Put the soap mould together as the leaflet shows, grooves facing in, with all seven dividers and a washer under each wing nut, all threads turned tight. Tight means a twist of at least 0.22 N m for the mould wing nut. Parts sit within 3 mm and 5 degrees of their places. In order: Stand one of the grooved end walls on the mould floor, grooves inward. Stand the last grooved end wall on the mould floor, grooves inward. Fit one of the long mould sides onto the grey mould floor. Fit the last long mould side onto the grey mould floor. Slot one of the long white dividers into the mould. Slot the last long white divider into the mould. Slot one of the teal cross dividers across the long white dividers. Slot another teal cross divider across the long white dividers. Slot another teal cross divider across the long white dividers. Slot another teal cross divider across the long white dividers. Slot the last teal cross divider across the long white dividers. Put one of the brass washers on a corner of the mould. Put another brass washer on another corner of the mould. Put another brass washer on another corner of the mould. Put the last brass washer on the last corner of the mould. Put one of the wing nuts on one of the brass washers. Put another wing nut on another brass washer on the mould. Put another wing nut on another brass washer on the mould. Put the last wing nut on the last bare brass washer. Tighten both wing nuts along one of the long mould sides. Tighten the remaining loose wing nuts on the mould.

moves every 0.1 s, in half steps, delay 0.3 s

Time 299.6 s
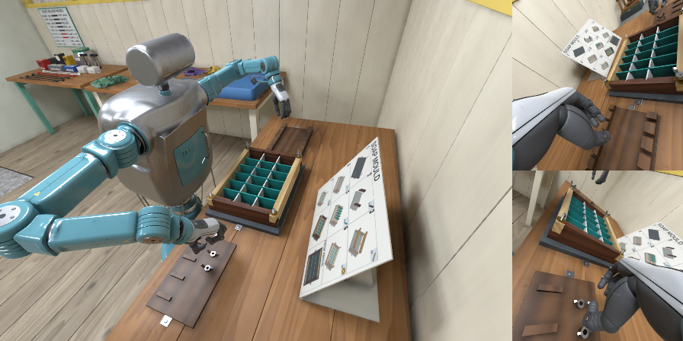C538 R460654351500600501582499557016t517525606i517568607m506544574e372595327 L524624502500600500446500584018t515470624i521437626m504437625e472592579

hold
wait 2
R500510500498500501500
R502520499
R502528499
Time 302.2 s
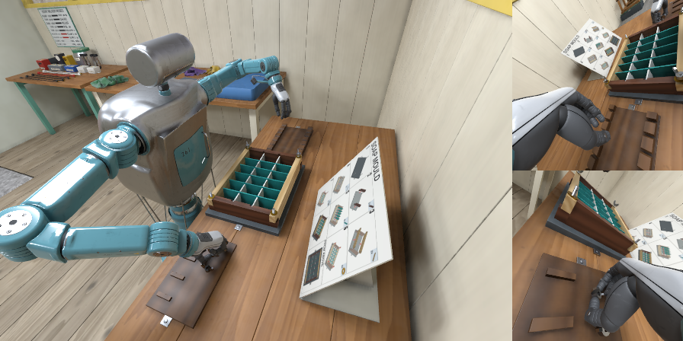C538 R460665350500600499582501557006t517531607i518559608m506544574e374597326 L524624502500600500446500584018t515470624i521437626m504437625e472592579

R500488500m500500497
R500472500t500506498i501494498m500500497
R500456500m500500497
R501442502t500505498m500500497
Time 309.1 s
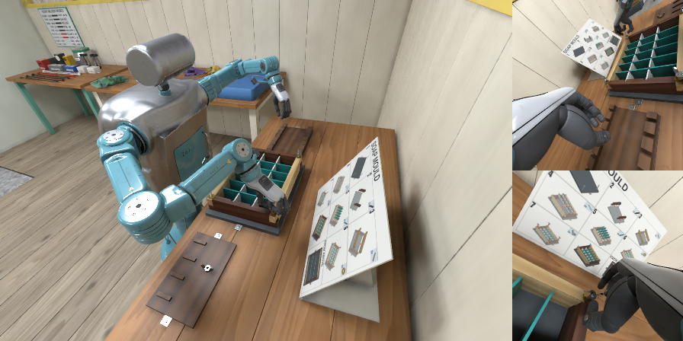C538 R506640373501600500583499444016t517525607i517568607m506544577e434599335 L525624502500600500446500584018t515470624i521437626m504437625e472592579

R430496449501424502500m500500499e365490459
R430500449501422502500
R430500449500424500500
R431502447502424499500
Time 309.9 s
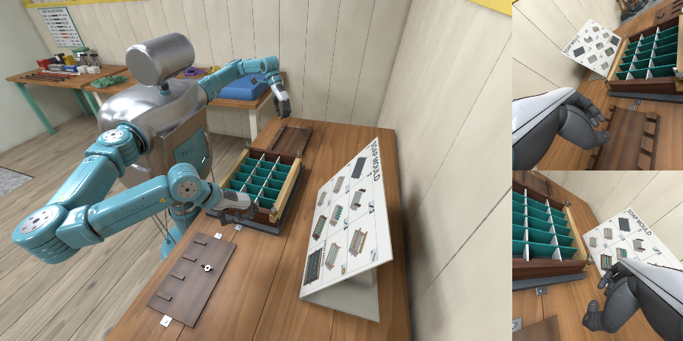C538 R478634353500600500589500545016t517525607i517568607m506544575e390595324 L524624502500600500446500584018t515470624i521437626m504437625e472592579

R430508449503422501500
R436520454501428502500
R453546466501446502500
R471572479499468503500
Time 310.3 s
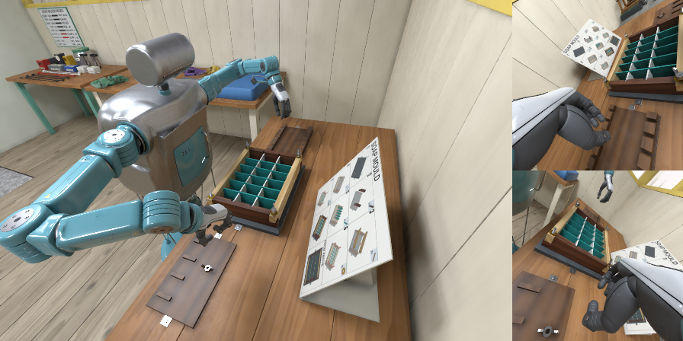C538 R463634343501600500554499584016t517525607i517568607m506544575e383595325 L524624502500600500446500584018t515470624i521437626m504437625e472592579

R486584490499484503500
R495580498
R500566500
R500550500
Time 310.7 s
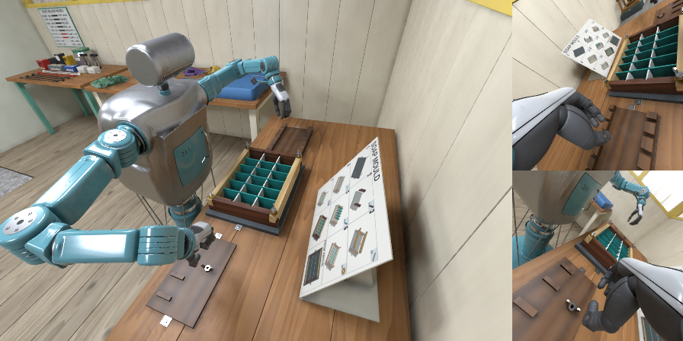C538 R458646339501600500535500594016t517525607i517568607m506544575e383597325 L524624502500600500446500584018t515470624i521437626m504437625e472592579

R500526500
R500508500
hold
hold
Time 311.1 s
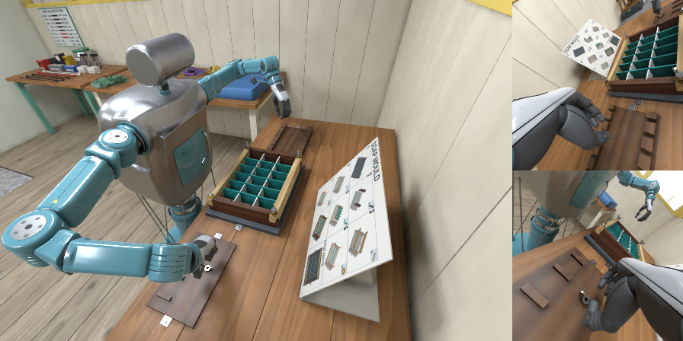C538 R458657339500600500535500594016t517525607i517568607m506544575e384600325 L524624502500600500446500584018t515470624i521437626m504437625e472592579

hold
R500510500500502500500
R500520500
R500530500
R500532500500502500500
R500530500
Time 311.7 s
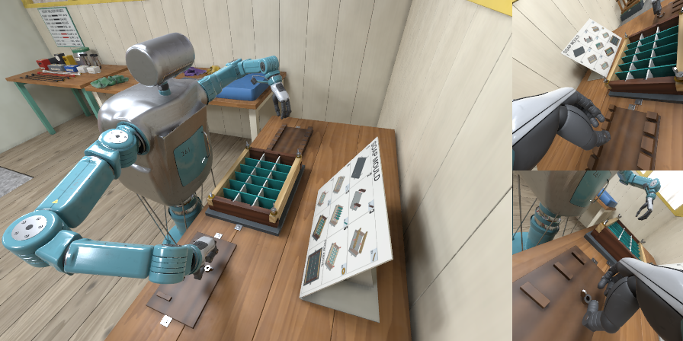C538 R458659339500600500535500594016t517525607i517568607m506544575e384600325 L524624502500600500446500584018t515470624i521437626m504437625e472592579

R500524500
hold
hold
R500500500
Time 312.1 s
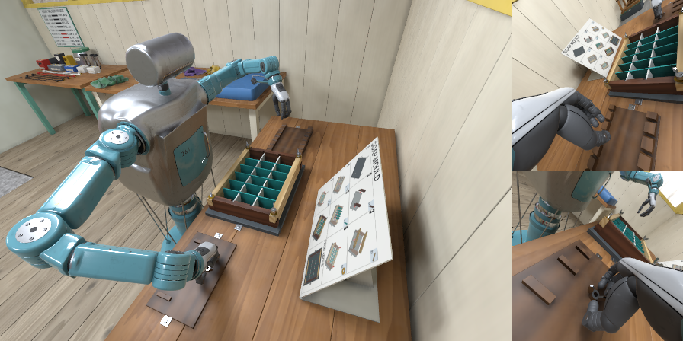C538 R458665339500600500536500593016t517525607i517568607m506544575e385602325 L524624502500600500446500584018t515470624i521437626m504437625e472592579

hold
hold
Rt500505500i500495500
hold
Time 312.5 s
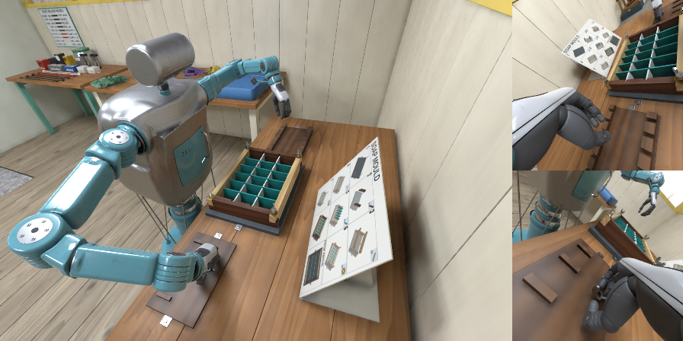C538 R458665339500600500536500593016t517525607i517568607m506544575e385602325 L524624502500600500446500584018t515470624i521437626m504437625e472592579

hold
Ri500495500
Rt500502500i500495500
hold
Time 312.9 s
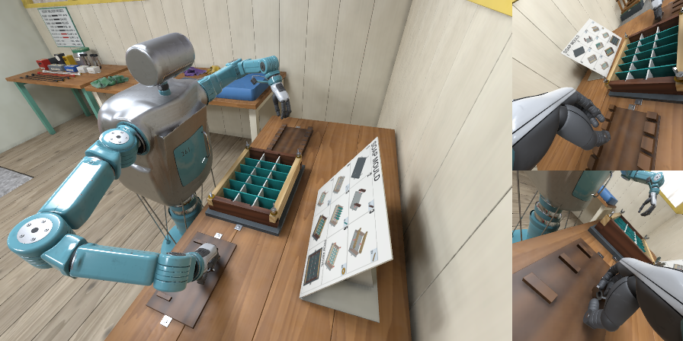C538 R458665339500600500536500593009t517530607i518564608m506543574e385602325 L524624502500600500446500584018t515470624i521437626m504437625e472592579

Ri500499500
Rt500500499i500498499m500500499
Rt501503498i501496498m500500497
Rt501505497i501494497
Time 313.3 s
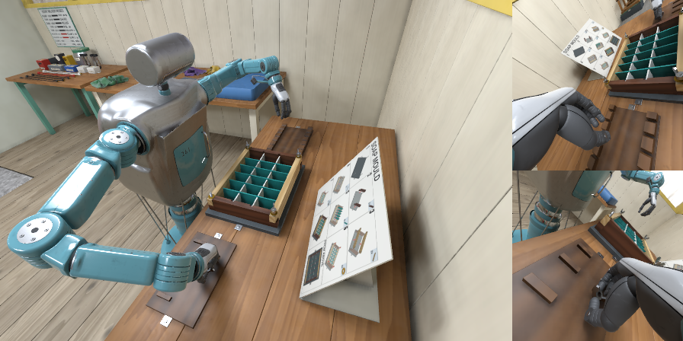C538 R458665339500600500536500593006t517531607i518561608m506543574e385602325 L524624502500600500446500584018t515470624i521437626m504437625e472592579

R500494500m500500497
R500482500t500505498i501494497m500500497
R500466500t500504499i501494498m500500497
R500448500t500502500i501496499m500500497
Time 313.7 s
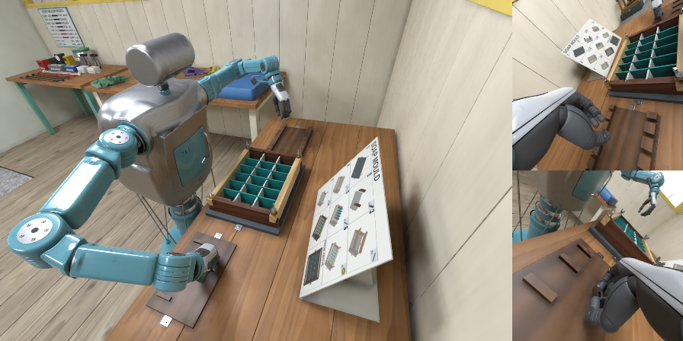C538 R458665339500600500536500593004t518532605i518559608m506543571e385602325 L524624502500600500446500584018t515470624i521437626m504437625e472592579

R500436500t500501500m500500497
R500430500m500500497e499480498
R499428509500492500500m500501498e506482498
R499426520500480500500e514486497
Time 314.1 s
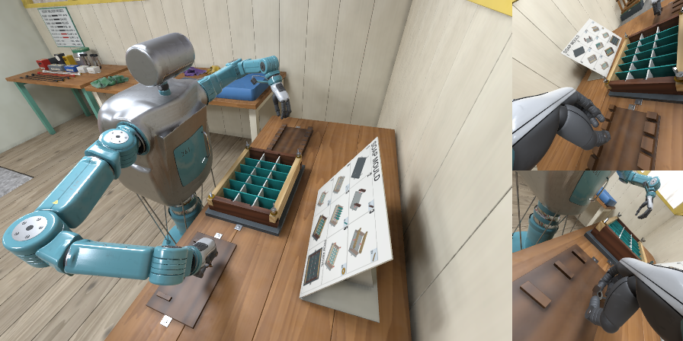C538 R458655339500600500536500593004t518533606i518560608m506544568e383599325 L524624502500600500446500584018t515470624i521437626m504437625e472592579

R497438537500462500500
R498462556501442502500
R496484570501430502500t500502499
R498496574500426500500t500503498i501495497m500500499
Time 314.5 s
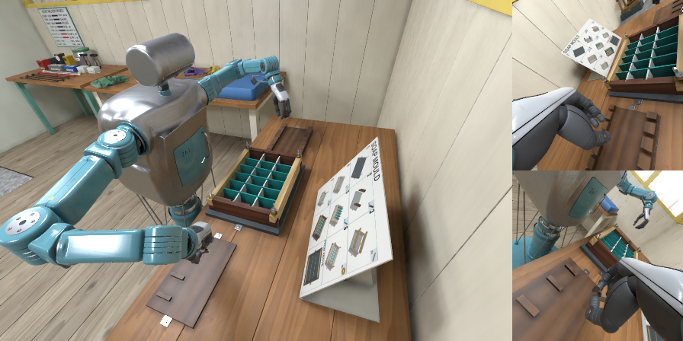C538 R458641343501600500523500597005t518533606i519560608m506544566e386596324 L524624502500600500446500584018t515470624i521437626m504437625e472592579

R496500574500424500500t500502499m500500498
R496502574500424500500t499501499i500496498m500500499
R496500574501426502500m500500501e579504511
R496500574501426502500
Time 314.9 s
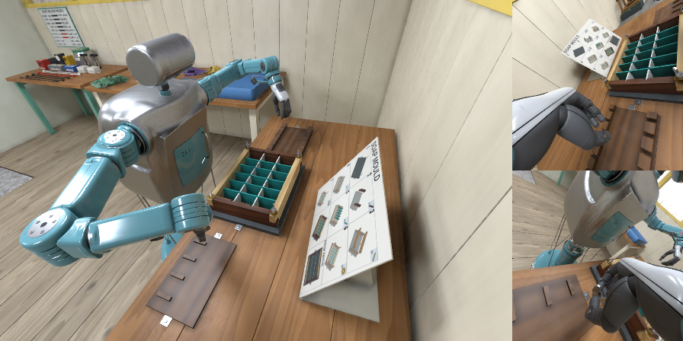C538 R457639360501600500465500594004t518533606i519560608m506544564e399599324 L524624502500600500446500584018t515470624i521437626m504437625e472592579

R495500572500426500500t500502499i501495498
R495500572500426500500t500503498i501494497m500500499e585498528
R496500574501426502500m500500498e587476532
R496500574501426502500t500504498i501493496e589456539
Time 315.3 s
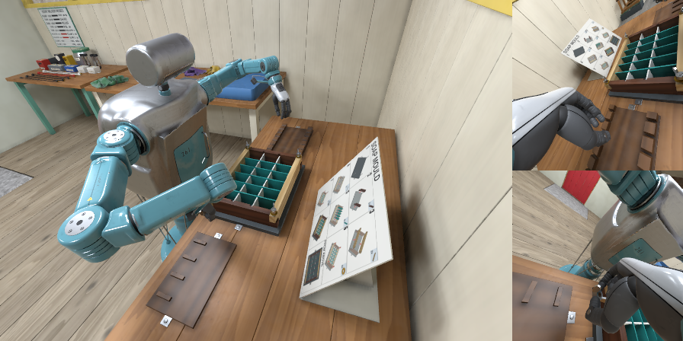C538 R456639373500600500426500568005t517533606i518560608m506544565e416600327 L524624502500600500446500584018t515470624i521437626m504437625e472592579

R495500572500428500500e589448548
R494498570502428499500t501504498m500501499e582440554
R495504560502440499500e570454555
R497512542500458500500e547472540
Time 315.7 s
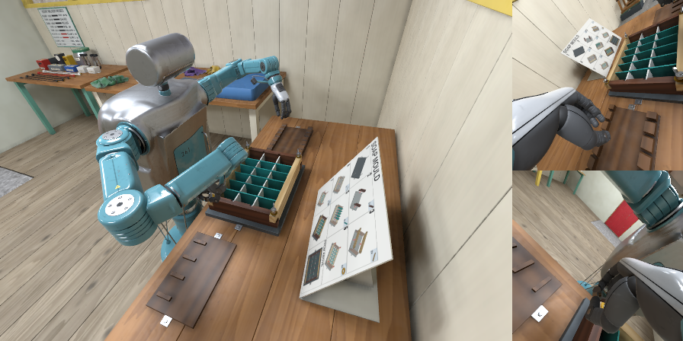C538 R455639388500600500402500520004t517533606i518559608m506544564e434593335 L524624502500600500446500584018t515470624i521437626m504437625e472592579

R500512522500478500500e527486526
R499506509e511492511
R499502503502498499500t499502499i501495497
R500500500t499500500i501496498m500499501
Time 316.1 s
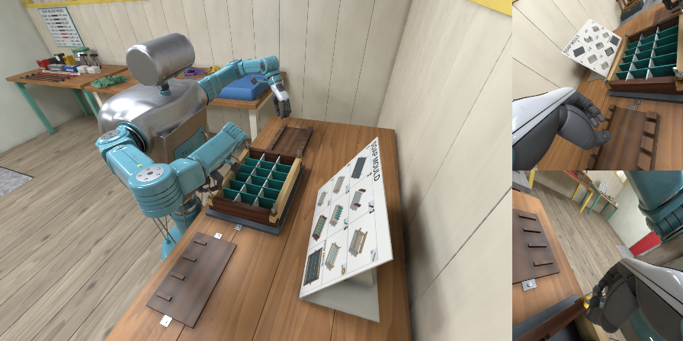C538 R454641397500600500401500488005t518533606i518559608m506545563e445586344 L524624502500600500446500584018t515470624i521437626m504437625e472592579

Rm500499502
hold
Rt500501499m500500502
hold
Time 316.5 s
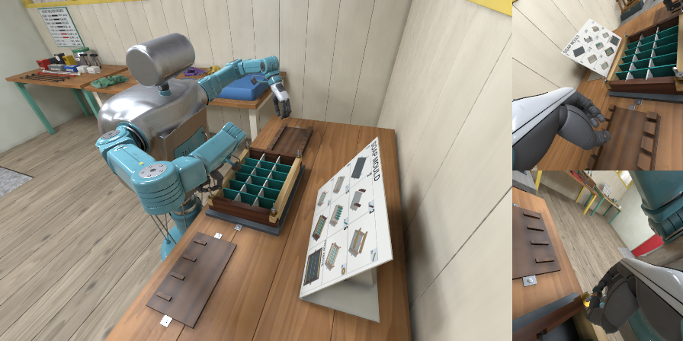C538 R454641398500600500401500487005t518532607i518559608m506545564e445585344 L524624502500600500446500584018t515470624i521437626m504437625e472592579

hold
R500502500511500502500
R499506498524500502500
R500510496530502501500
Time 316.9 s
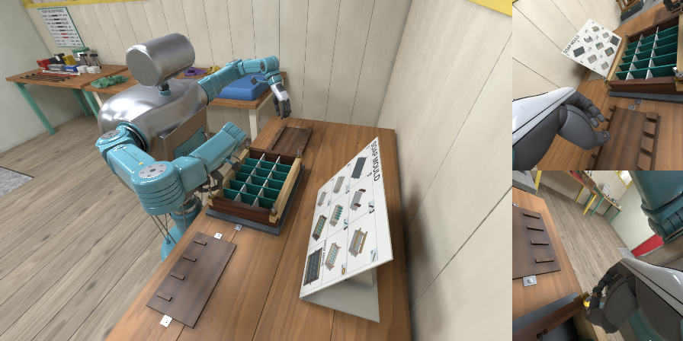C538 R454641398500600500401500487005t518532607i518559608m506545566e445585344 L524624502500600500446500584018t515470624i521437626m504437625e472592579

R499510498526506501500
R500508500515516501500
R500508500506526500500
R501508497502532499500
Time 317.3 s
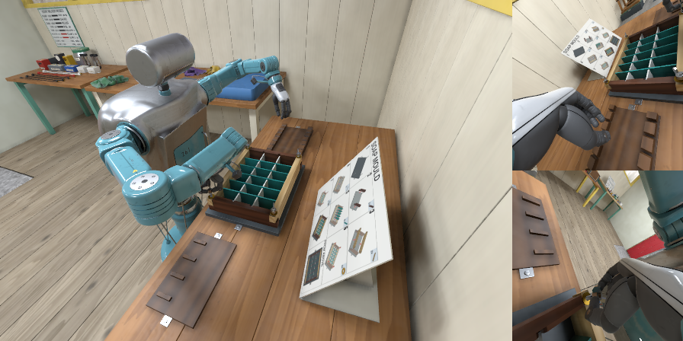C538 R454642398499598518401501489005t518532607i518559608m506545566e440590339 L524624502500600500446500584018t515470624i521437626m504437625e472592579

R500506500500530500500
R500504500500518500500
R500500500500508500500
R500500500e501492502
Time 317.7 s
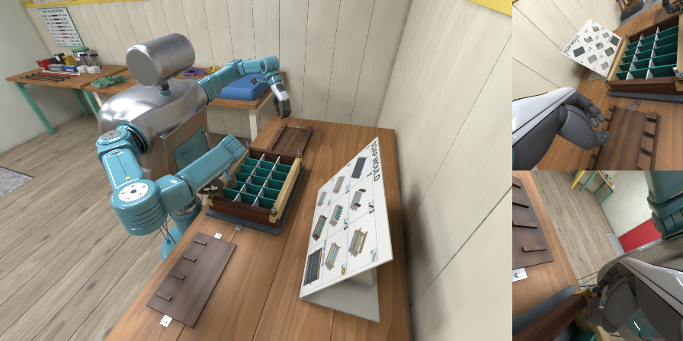C538 R455644398503598521400501509005t518532607i518559608m506545566e435592336 L524624502500600500446500584018t515470624i521437626m504437625e472592579

hold
hold
hold
R500508500493508503500
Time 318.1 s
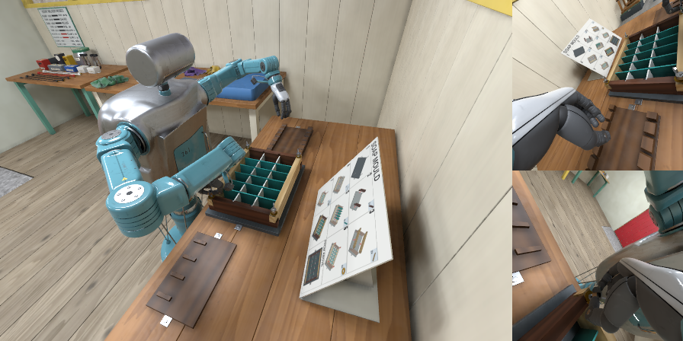C538 R455644398504598520401501512005t518532607i518559608m506545566e434591335 L524624502500600500446500584018t515470624i521437626m504437625e472592579

R500514500484518504500
R501514502483530506500
R500510500487540505500
R500506500491554505500
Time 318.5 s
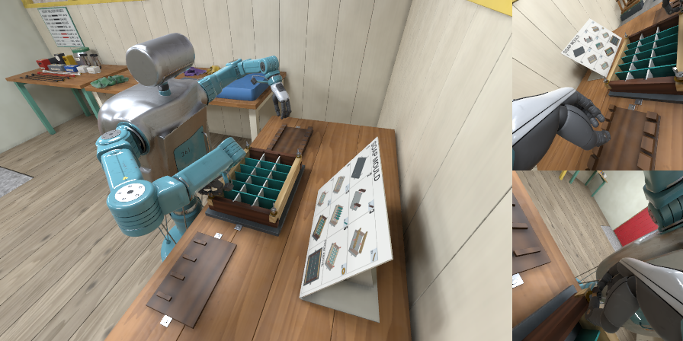C538 R455646398503599515402501518005t518532607i518559608m506545566e435591336 L524624502500600500446500584018t515470624i521437626m504437625e472592579

R500502500493564505500e462496478
R502500499496568506500
R502500499496568506500t501502499
R502500499495568504500t501503499i500495498m500500499
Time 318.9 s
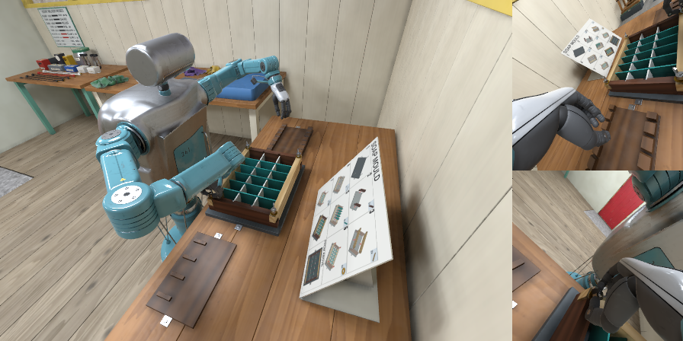C538 R455647398503600506415499552005t517532606i519559608m506545566e430591333 L524624502500600500446500584018t515470624i521437626m504437625e472592579

R502502499495566504500m500500498e450492480
R502502499495558504500i501494497
R502500499497548503500t501504498m500500498
R502500499499528503500
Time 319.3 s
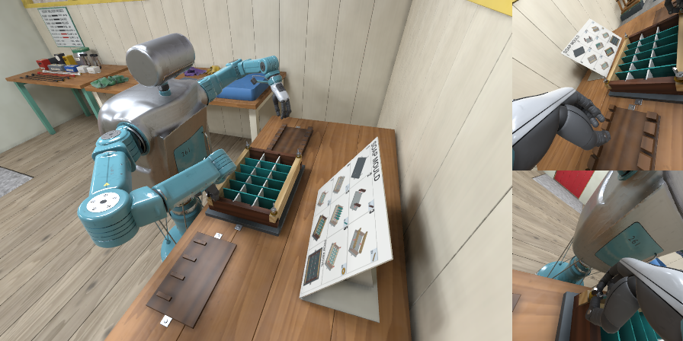C538 R455647398502600501449500586004t517533607i518559608m506545565e420591328 L524624502500600500446500584018t515470624i521437626m504437625e472592579

hold
hold
hold
hold
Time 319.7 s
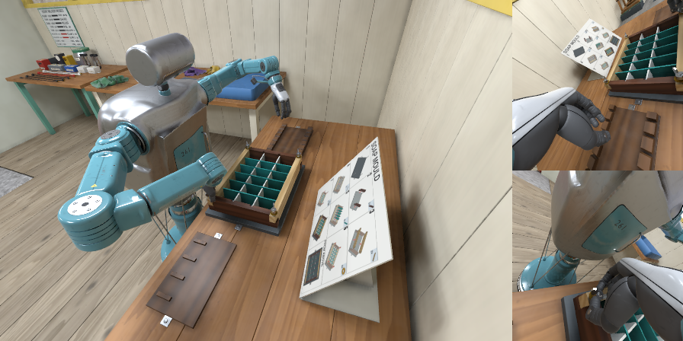C538 R455647398500600500469500595004t517533606i518559607m506545563e416590327 L524624502500600500446500584018t515470624i521437626m504437625e472592579

Rt501502499i501497499
Rt500499500i500499500
Ri500501500
Rt500498500i500502500
Rt500497500i500502499
Rt500497501i500503500
Rt500494500i499508500m500499505
Rt500496500i499507500
R500500500t500497499m500499511
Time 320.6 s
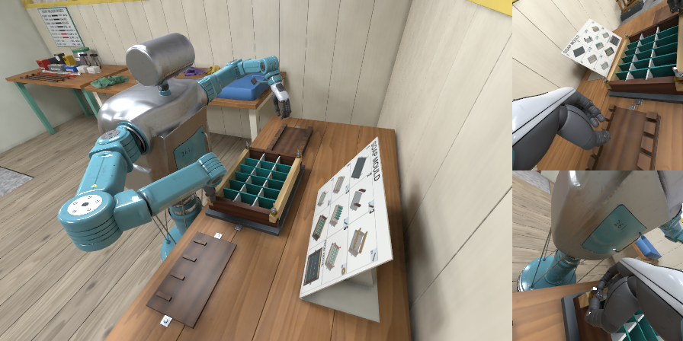C538 R455647397500600500469500595009t517529607i518562607m506545563e416590327 L524624502500600500446500584018t515470624i521437626m504437625e472592579

R500498500m500500510
R500486500
R501474502m500501508
R501456502m500501504
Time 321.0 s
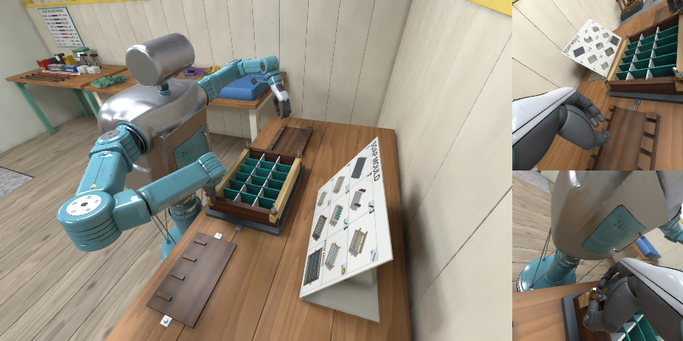C538 R455646397500600500469500595015t517525606i517568607m506543570e415590327 L524624502500600500446500584018t515470624i521437626m504437625e472592579

R500446500m500500499
R500450500
R500466500
R500484500
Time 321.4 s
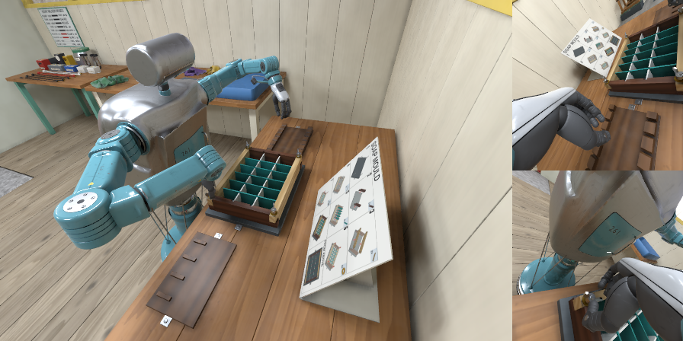C538 R455638397500600500469500595016t517525606i517569607m506544577e415587327 L524624502500600500446500584018t515470624i521437626m504437625e472592579

hold
hold
hold
Lt508497500i501492501m500498501
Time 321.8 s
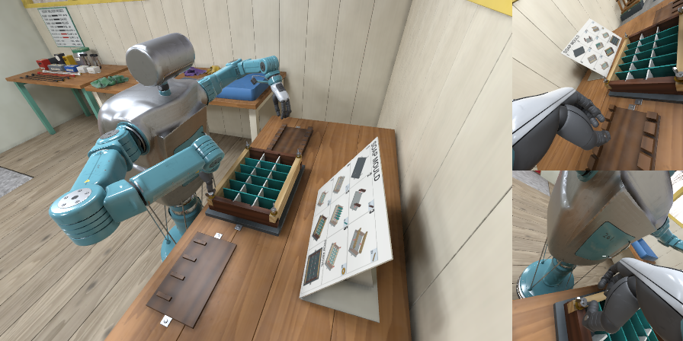C538 R455633398500600500469500595016t517525606i517569607m506543575e415585327 L524624502500600500446500584018t515470624i521437626m504437625e472592579

Lt532483495i502468500m500485505
Lt547465482i504440488m500456504
Lt542449466i504436477m500428488
Lt516444456i503454475m500434479
Lt492456465i502478483
Lt494479480
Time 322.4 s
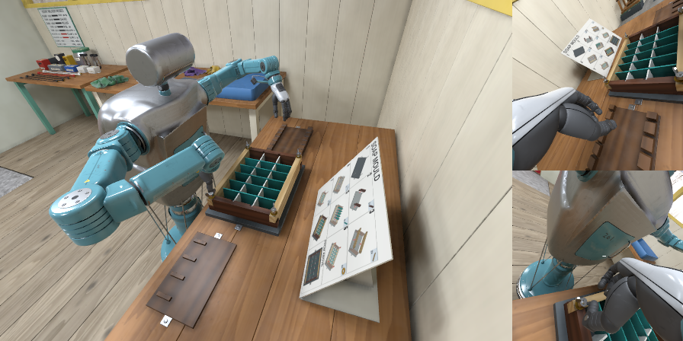C538 R455633398500600500469500595016t517525606i517569607m506543575e415585327 L524624502500600500446500584033t555449616i524393622m504408631e472592579

Lt494493495i498504504m500499499
Lt498510507i492529520m500526513
Lt490524514i490562527m500577508
Lt479538511i494579518m501593476
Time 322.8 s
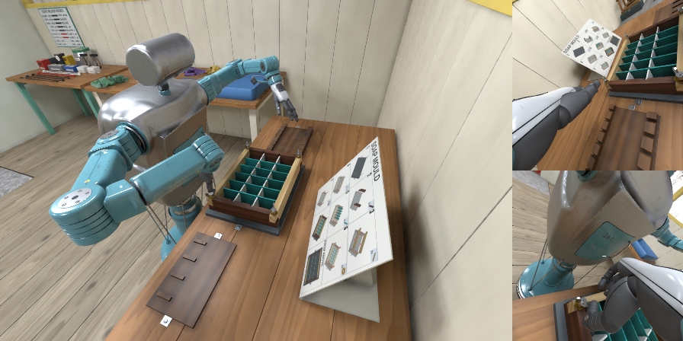C538 R455633398500600500469500595016t517525606i517569607m506543575e415585327 L524624502500600500446500584027t561399575i526360601m504354610e472592579

Lt467546498i499564504m502570452
Lt473533493m502530457
Lt484520493
Lt492507497i500504499m501502494
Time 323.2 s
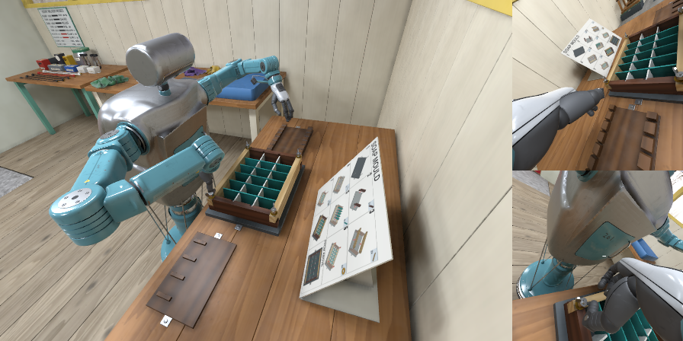C538 R455633398500600500469500595016t517525606i517569607m506543575e415585327 L524624502500600500446500584000t545426589i516428629m505442607e472592579

Lt496504499i500504499
Rt507504502i499505503m500500502 Lt498503499i500504499
Rt530519502i499523509m499503520 Lt499502499i500502499
Rt545537493i502551505m497538549 Lt499501499
